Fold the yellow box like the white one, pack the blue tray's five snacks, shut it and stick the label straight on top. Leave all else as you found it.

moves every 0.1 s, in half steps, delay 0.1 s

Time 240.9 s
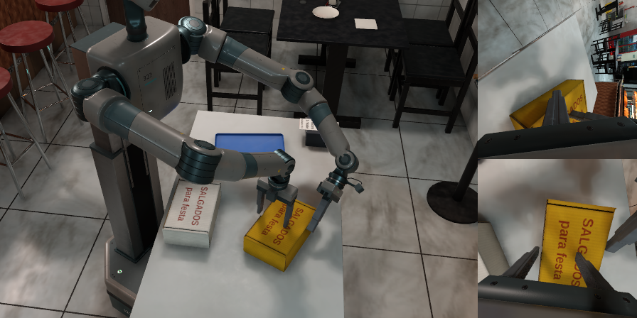C542 R531825525495600503583506445093e474715480 L562828513452564440460423450000e554753622

hold
hold
R496506504503500503500
hold
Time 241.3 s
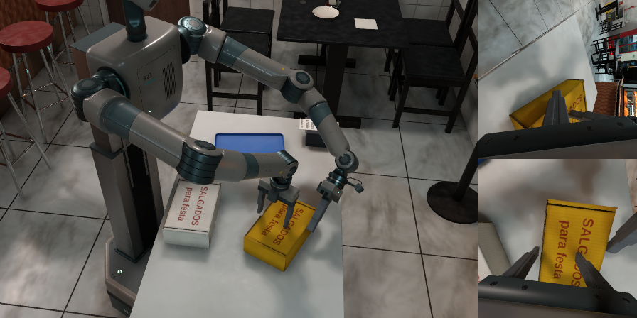C542 R531825525493600504583508445093e474716480 L562828513452564440460423450000e554753622

hold
R494496503 L517470506
R494486503 L536442518502502496500
R494468503 L547426555508508479500e533426543
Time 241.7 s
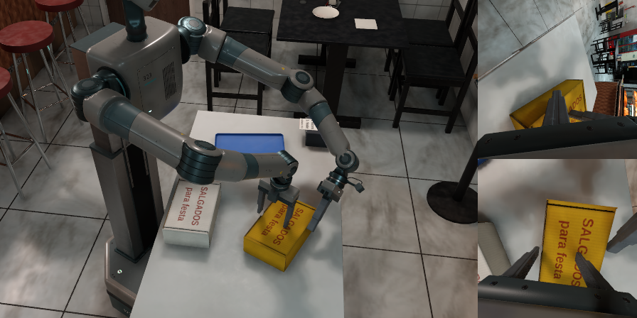C542 R531825525492600505583509445093e474716480 L565824514453564440460423450000e555751623

R496452501503500500460 L535432596515518461500e543394578
R502444487510502490460 L523444632523524443500
R511450468520504478460 L514456652526528434500
R525464430532506464470 L510464659527530430500
